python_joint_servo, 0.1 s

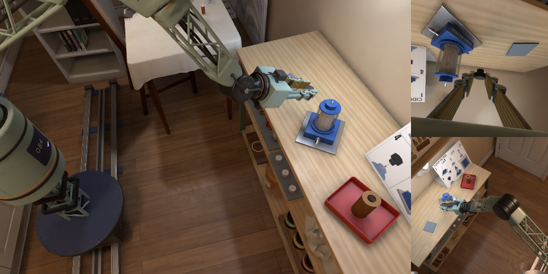R joints 10 62 88 -36 -35 24, 1171 -84 163, 85 19 -49, -18 98 8, 36. Torso joints 166. Camera 728 -718 887, 4 59 -81, 97 -21 -11
arm.servo_j([0.174, 1.089, 1.542, -0.629, -0.612, 0.426])
arm.gripper.move(0.036)
torso.move(0.166)

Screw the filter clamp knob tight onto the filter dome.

arm.servo_j([0.237, 1.070, 1.475, -0.988, -0.655, 0.676])
arm.gripper.move(0.000)
